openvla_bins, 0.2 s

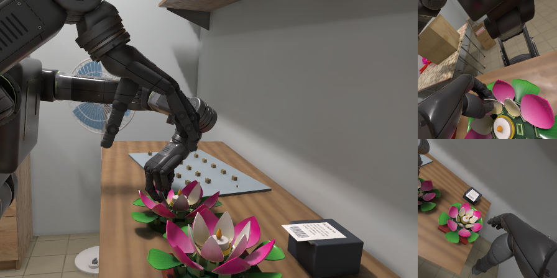R -88 2 563, -7 98 20, 97 1 26, 96, tips 15 -12 123, 21 106 124, 4 106 125, -13 107 122, -28 104 102. L -120 140 955, -1 96 27, 80 -15 58, 1, tips 15 -38 124, 25 -54 126, 6 -54 126, -10 -43 56, -22 -42 51. Base. Camera 425, 6 -98 -21

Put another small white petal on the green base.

128 128 128 128 128 128 255 128 128 128 128 128 128 128 128 128 128 128 128 128 128 128 128 128 128 128 128 128 34 128 133 128 128 122 128 128 121 128 128 130 130 128 129 130 128 128 128
